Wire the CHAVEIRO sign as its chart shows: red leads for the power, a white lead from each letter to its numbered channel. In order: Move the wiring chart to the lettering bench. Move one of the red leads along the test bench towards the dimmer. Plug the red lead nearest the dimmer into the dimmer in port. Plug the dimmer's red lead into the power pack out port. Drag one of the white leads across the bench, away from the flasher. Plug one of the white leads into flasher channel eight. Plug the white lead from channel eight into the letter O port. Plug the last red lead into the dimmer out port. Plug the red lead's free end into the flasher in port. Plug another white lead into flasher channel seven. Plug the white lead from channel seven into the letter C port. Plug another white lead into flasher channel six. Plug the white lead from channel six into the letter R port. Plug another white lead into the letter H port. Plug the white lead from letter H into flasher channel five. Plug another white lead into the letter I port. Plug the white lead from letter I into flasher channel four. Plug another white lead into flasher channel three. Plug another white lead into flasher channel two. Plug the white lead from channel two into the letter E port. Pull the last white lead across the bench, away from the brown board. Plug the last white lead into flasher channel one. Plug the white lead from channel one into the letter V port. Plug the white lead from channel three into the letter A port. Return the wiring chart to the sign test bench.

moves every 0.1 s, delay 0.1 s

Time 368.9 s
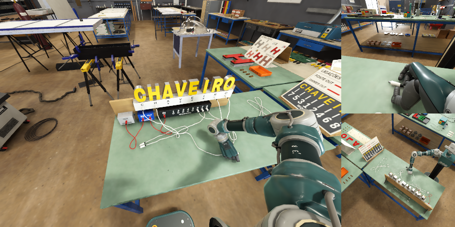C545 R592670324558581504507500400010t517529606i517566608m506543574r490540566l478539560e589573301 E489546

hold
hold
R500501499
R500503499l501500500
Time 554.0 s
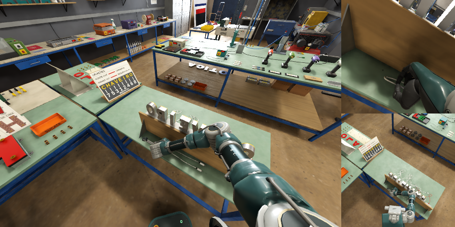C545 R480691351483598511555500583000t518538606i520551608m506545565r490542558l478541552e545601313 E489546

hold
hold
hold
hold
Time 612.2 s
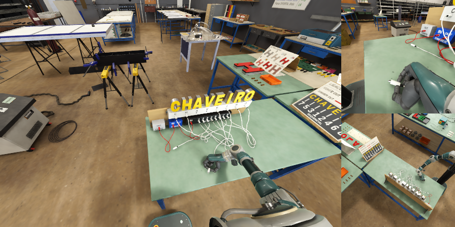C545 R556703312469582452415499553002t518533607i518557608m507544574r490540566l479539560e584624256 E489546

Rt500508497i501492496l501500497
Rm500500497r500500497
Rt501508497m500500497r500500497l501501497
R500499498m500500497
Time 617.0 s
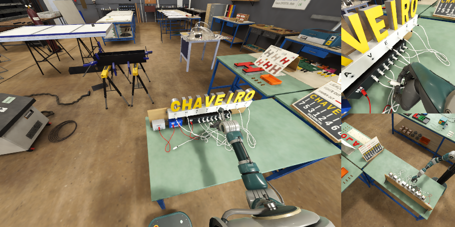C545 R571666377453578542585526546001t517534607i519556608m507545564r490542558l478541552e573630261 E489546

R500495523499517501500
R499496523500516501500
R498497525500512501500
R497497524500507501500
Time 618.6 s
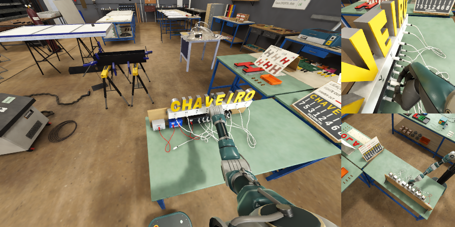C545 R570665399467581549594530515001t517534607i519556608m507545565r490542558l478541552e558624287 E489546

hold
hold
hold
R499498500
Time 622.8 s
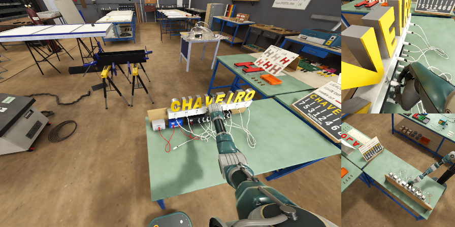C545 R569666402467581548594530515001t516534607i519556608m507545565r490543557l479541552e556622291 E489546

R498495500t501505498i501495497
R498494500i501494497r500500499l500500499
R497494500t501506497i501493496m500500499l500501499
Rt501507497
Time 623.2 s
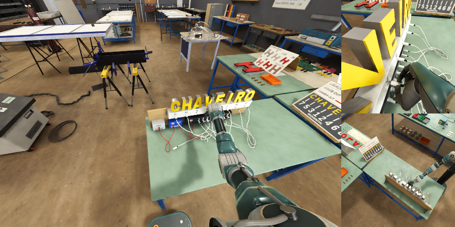C545 R569665403467581548594530515001t516534606i519556608m507545564r490543557l479541552e556622291 E489546

Rt501508496i501492495r500501499
hold
hold
R498498499498502499500t502510495i502490494
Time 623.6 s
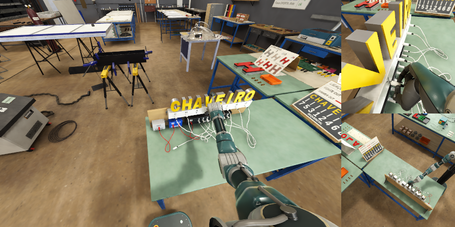C545 R569664403467581548594529515001t516534606i519556608m507545563r490543556l478542551e556622291 E489546

R497497500497503499500t503516491i504484489m500500501r500499501l500499501
R497498501t504521487i505480485
R497498503500501500500m499500500r499500500l501500500
R497498504t504522487i505479485r500501499
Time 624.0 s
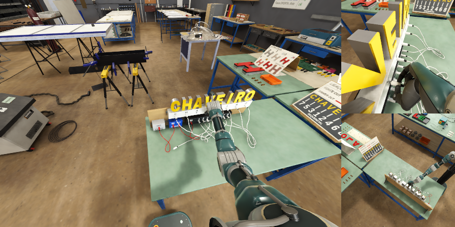C545 R569664403469583547595529511001t517535606i519556608m507545564r490542557l478541552e555621293 E489546

R496497505i505479484m500500499l500501499
Rt504521487
hold
hold
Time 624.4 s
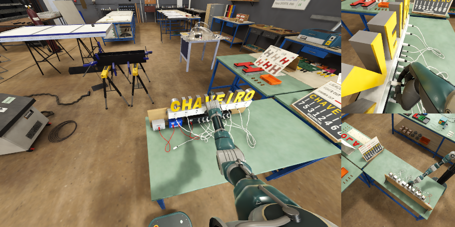C545 R569664404470583547595529510000t516535606i518556608m507545563r490543556l478542551e554620295 E489546

R496499504
R495499505
R495499507
R495498508
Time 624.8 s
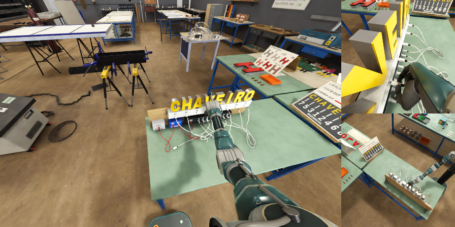C545 R568664405470583547595529510000t516536606i518556608m507545563r490543556l478542551e554620296 E489546

R495498508
R496498507
hold
hold
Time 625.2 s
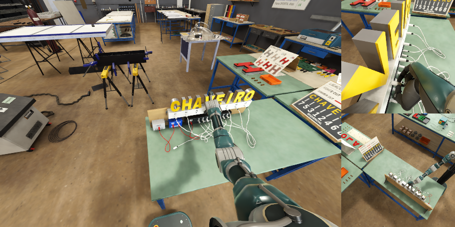C545 R568664406470583547595529510000t515536606i518556608m507545563r490543556l478542551e553619297 E489546

hold
R496498505
R497498503
R498498501
R498498500t504516491i504483489
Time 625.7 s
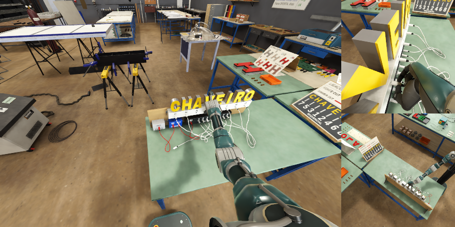C545 R568664406470583547595529510000t515536606i518556609m507545563r490543556l478542551e553619297 E489546

R498498500t501506497i501494497
Rt500499500i500501500
Rt500498500
R498498499t500497500i500502500
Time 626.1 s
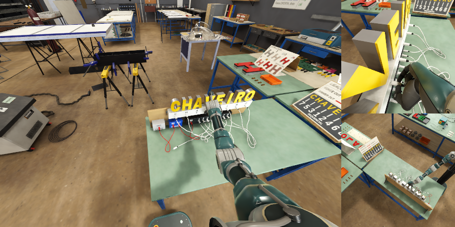C545 R568664405470583547595529511000t515536606i518557609m507545563r490543556l478542551e554619295 E489546

R498499498t500497501i500502500
Rt500494501i499507499m500500502r500499501l500499501
Rt501496500i499508499m500499506r500500503l501498504
Rt502497500r500499505l500499503
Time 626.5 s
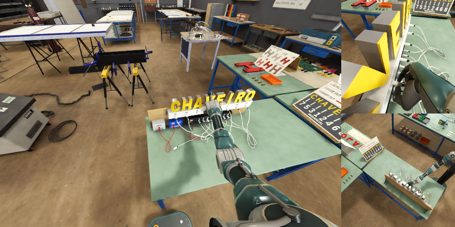C545 R568664405469583547595529511006t515532606i518560609m507545563r490543556l478542551e554619295 E489546

Ri500502500m500500506r500499503l501498505
Ri500499500m500500506r500497504l500500503
Rr500499504l500500503
Rr500499505l500500502
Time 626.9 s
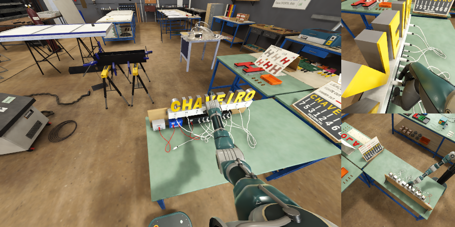C545 R568664405469583547595529511011t517529606i517566608m507544571r490541561l478540556e554619295 E489546

R499498497r500500502
R500497495r500500502
R503489485m499500501l501500501e511505490
R505481474
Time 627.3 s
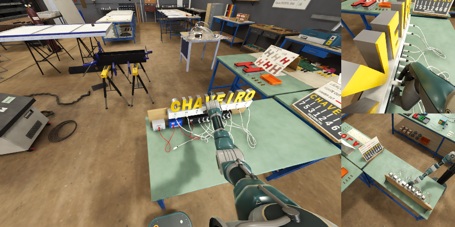C545 R568664404469583547595529511011t517529606i517565608m507544573r490540565l478540558e554620294 E489546

R505480463
R504482457l500499501
R503486454
R502488454
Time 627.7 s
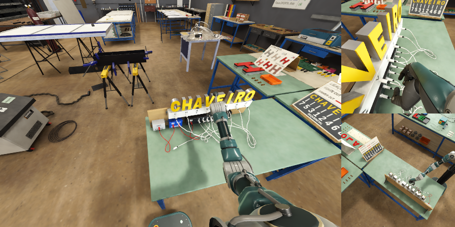C545 R570656390470583547595529510011t517529606i517565608m506544574r490541566l479540559e560627282 E489546

R503490455499499500500
R504491459e515507468
R502494474
hold
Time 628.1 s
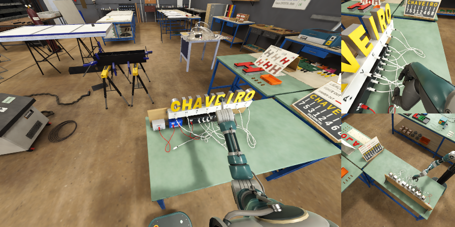C545 R572652372469583547595529511011t517529606i517565608m506544574r490540566l478539560e566632267 E489546

hold
R499500500
R499498497500499500500
R499491488501496499500
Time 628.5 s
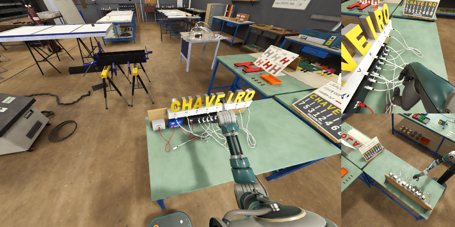C545 R572651370469583547595529511011t517529606i517565608m506544574r490540566l478539560e566632265 E489546

R498485481501491498500
R494487479501487498500
R490492482501484498500
R488496486502482498500
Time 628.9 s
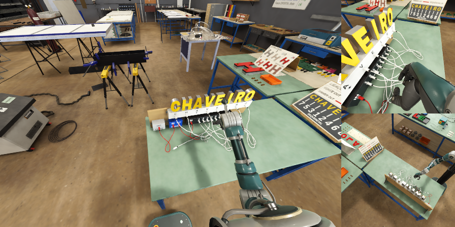C545 R571647364465583544594527522011t517529606i517565608m506544574r490540566l478539560e570632260 E489546

R486498488502482498500
R485501488502482498500
R484503489503482498500e515494484
R483504490503482498500
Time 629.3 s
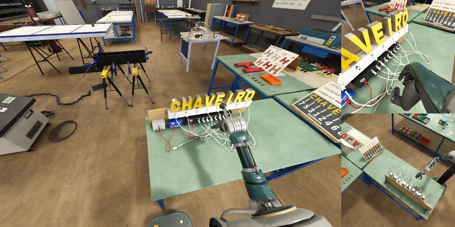C545 R565647358457583535585524547011t517529606i517565608m506544574r490540566l478539560e575631252 E489546

R483505491503482498500
R482507492502481499500
R482508493502481499500
R482509494503482499500
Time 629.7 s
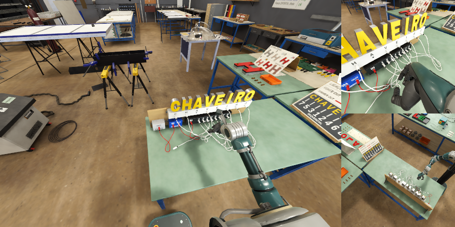C545 R557649355451583526570519569011t517529606i517565608m506544574r490540566l478539560e580628247 E489546

R482509494503482499500
R482510494503482500500
R481511495503482500500
R481512496503482500500
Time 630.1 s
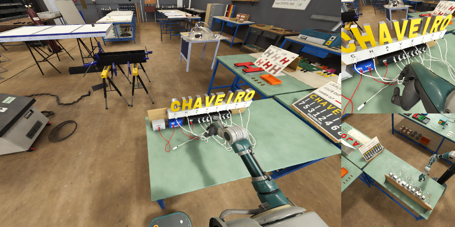C545 R550653353446583515548516586011t517529606i517565608m506544574r490540566l478539560e584626244 E489546

R480514496503482500500
R479514496503482500500
R480514497503482500500
R480516498503483501500
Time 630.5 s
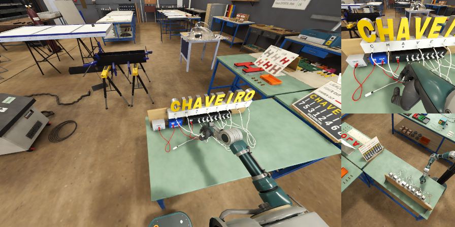C545 R541660351444583503523512597011t517529606i517565608m506544574r490540566l478539560e586624246 E489546

R480517499503483501500
R479518499503482501500
R479519500503482501500
R478521501503482501500
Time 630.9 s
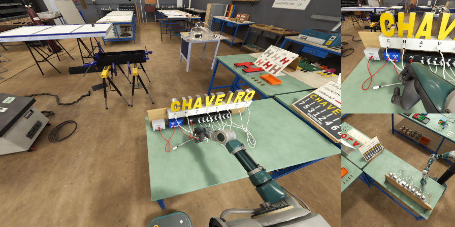C545 R532667351444582491496508600011t517529606i517565608m506544574r490540566l478539560e586623252 E489546

R478523501503482501500
R477526502503483502500
R477528504502483502500
R478531506502484501500
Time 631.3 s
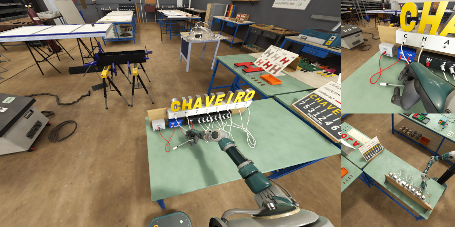C545 R523677351445581480469503595011t517529606i517565608m506544574r490540566l478539560e580625260 E489546

R478533508502485501500
R481532508502490501500
R485527508
R492516504
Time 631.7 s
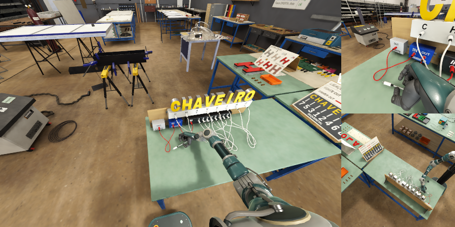C545 R514691354448580470450500587011t517529606i517565608m506544574r490540566l478539560e567629272 E489546

hold
hold
hold
R493500496
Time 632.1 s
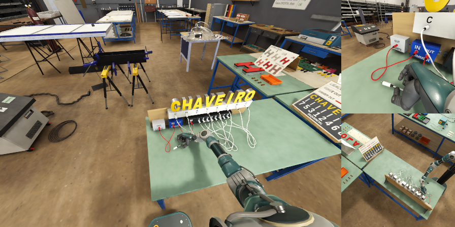C545 R512695356449581470450500586011t517529606i517565608m506544574r490540566l478539560e564629274 E489546

R486501493
R483503490500500499500
R485505491500501499500
R489509494
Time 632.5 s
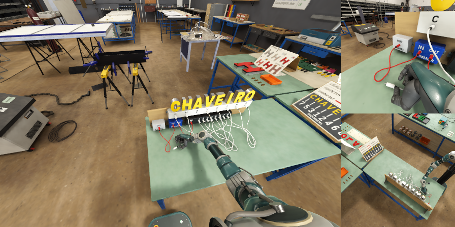C545 R508696354449581470450500586011t517529606i517565608m506544574r490540566l478539560e563631273 E489546

R494512496
R497512498
R499510498
R499506498
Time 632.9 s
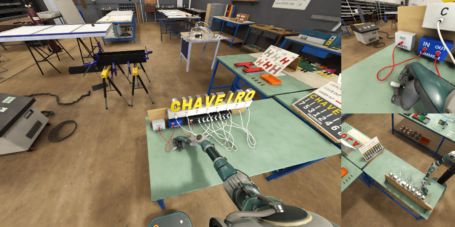C545 R505701352449581471450500587011t517529606i517565608m506544574r490540566l478539560e560632272 E489546

hold
R499501499500500499500
hold
hold
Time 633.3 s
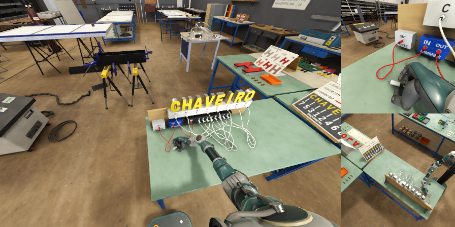C545 R504702352449581471451500587011t517529606i517565608m506544574r490540566l479539560e559632273 E489546

Rt500503500i500497500
Rt500505500i500495500
hold
Ri501495500
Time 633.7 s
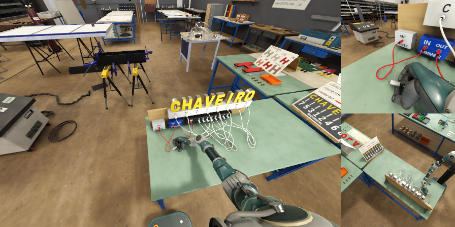C545 R504702353450582471451500587006t517532606i518563608m506544574r490540566l479539560e559632273 E489546

Ri501495500
Rt501501500i501495500
Rt500502500i500495500
Rt500499500i500498499
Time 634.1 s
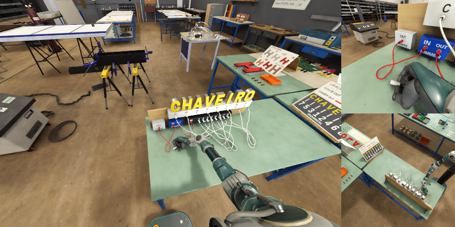C545 R504702353450582471451500587002t518534606i519558608m506544574r490540566l479539560e559632273 E489546

Rt500503498i500495497m500500499r500500499l500500499
Rt501507496i502492495m500500497r500500497l501500497
Rt501509496i502492496
R500501498m500500497r500500497l501501497
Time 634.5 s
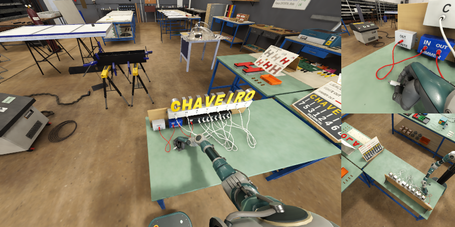C545 R504702353450582471451500587000t517534606i519556608m506544572r490540564l479539558e559632273 E489546

Ri501492496m500500497r500500497l501501497
R500497497m501500497
R499493497m501500497r500500497l500500498
R499487499t501506497i501493496m500500497r500500497l500500498
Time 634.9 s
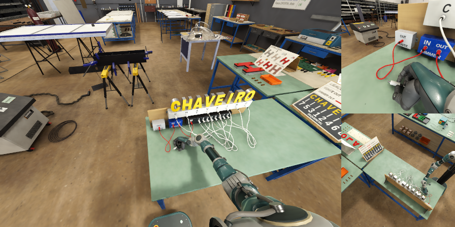C545 R505702352450582471450500587000t517535606i519556608m506544569r490540561l479540555e559632273 E489546

R499483499t500504498i500496497m500500497l500500498
R499478498t500503499i500496498m500500497r500501498l500501498
R499475498m500501498l500501499
R499482499r499502500
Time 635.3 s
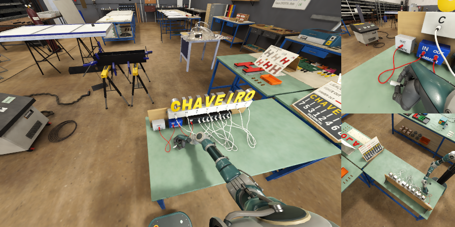C545 R504694352450582471451500587000t517534606i519556608m507544565r491541558l479540552e563631271 E489546

hold
hold
Rm500500501
R500497497500501501500l500500501
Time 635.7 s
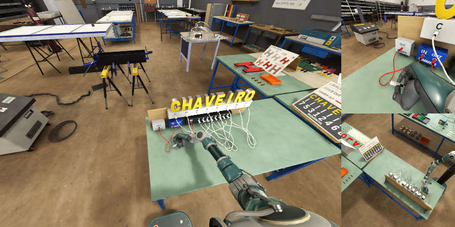C545 R504691352450581471451501587001t517534606i519556608m506545564r490542558l479541552e565631270 E489546

R503486491499504500500
R507476485499507499500
R511472484499511499500t501504498
R513474487498515500500i501495497m500500499r500500499l500501499
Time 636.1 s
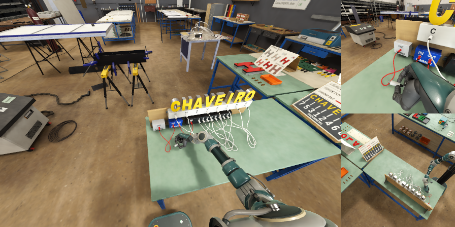C545 R507684348448581474458502591001t517534606i519556608m506544565r490542558l478541553e570630265 E489546

R513478491497517500500t501505497r500501498
R513481495497517500500t501506497i501494497m500500498
R514483497497517500500t501507496i502493496l500500499
R515484498497517500500r500500499
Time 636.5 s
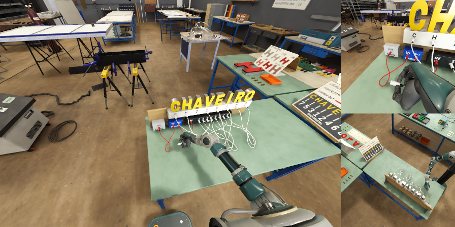C545 R513675346443581485482506598001t517535606i519556608m506544564r490543557l478542552e578629255 E489546

R515486499497517500500t501505498i501495497m500501499
R515487501497518500500t500503499i500496498m500501500
R515488502497518500500m500500501
R515488503498517500500r500500501l501500501
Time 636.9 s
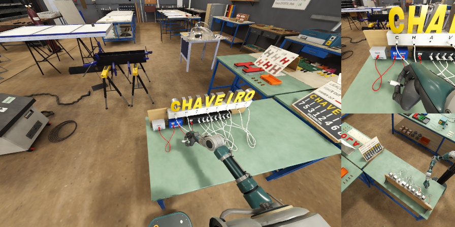C545 R520669347441581497509510599001t517535606i519556608m506545563r490543556l478542551e578630248 E489546

R515490504498517501500
R515491505497518501500
R515492506497518501500
R514491507498517501500m500500501
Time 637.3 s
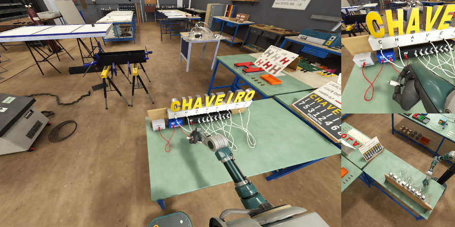C545 R527665350441580510534514593001t517534606i519556608m506545564r490543557l478542552e573633243 E489546

R515492508498517501500
R515493510498518501500
R514494511498518501500
R513494512498518501500e484505509
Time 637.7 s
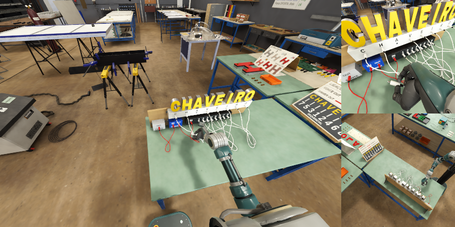C545 R534662354443579523557518580001t517534606i519556608m506545565r490543557l478542552e566636243 E489546

R513494512498518501500m500500499
R514495514498518502500
R513496515498517502500m500499500
R512497517498517502500m500500501
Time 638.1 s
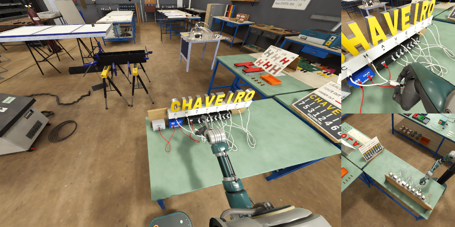C545 R541661361449579535576522562001t517534606i519556608m506545564r490543557l478542552e559639247 E489546

R512497519499518502500
R511499521499518502500
R510500524499518502500
R508501528499517502500t501504498e490495531
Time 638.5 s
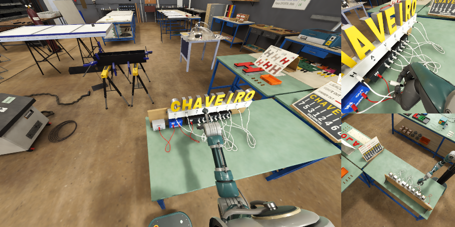C545 R547660370456578545588526539001t517534606i519556608m506545565r490543557l478542552e550640256 E489546

R505503532499516502500e498491535
R504505534500515502500t500503499m500500499e493489536
R501506533500510501500e489488533
R497505528t500504498i500495497e491489528
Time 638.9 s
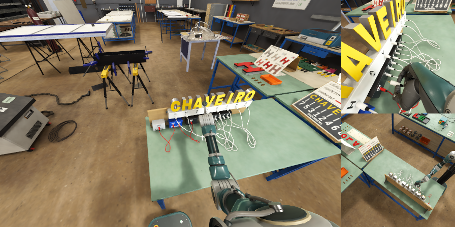C545 R550662384465577554594530518001t517534606i519556608m506545565r490543557l478542552e546637270 E489546

R497503516500501500500t501505498m500500499r500500499e496493517
Rt501506497i501494496l500500499
Rt501505498i501494497
Rt501503498i501496498
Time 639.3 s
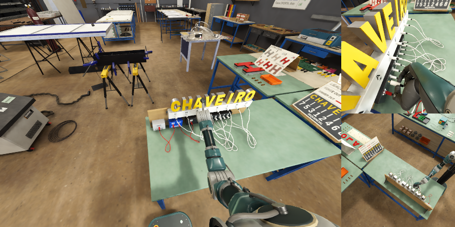C545 R549663391466577554594530517001t517535606i519556608m506545564r490543557l478542551e544634277 E489546

R499499499l501500501
R499499501t500503499m500500501r500500501
R499500505497500499500
R498501509495500499500
